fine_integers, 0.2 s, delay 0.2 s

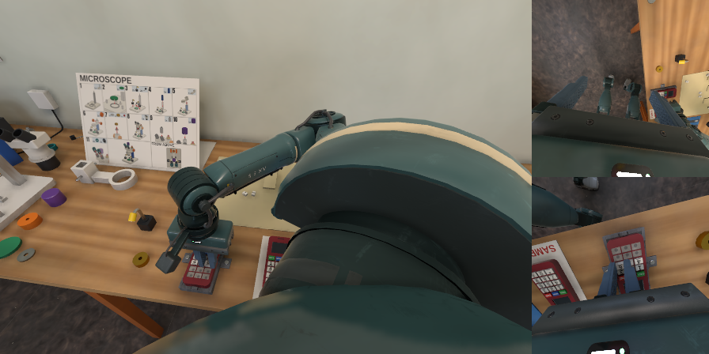R 303 -189 827, 2 8 -100, 90 43 5, 13. L 471 96 1120, 0 0 -100, 0 -100 0, 110. Base. Head -57 43. Camera 74 -69 1287, 40 -61 -68, -84 -55 0
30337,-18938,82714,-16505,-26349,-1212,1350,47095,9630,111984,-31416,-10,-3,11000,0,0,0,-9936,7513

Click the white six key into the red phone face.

30339,-18941,82420,-16775,-26518,-121,875,47101,9632,111979,-31411,-11,-5,11000,-4,23,-2,-9920,7500
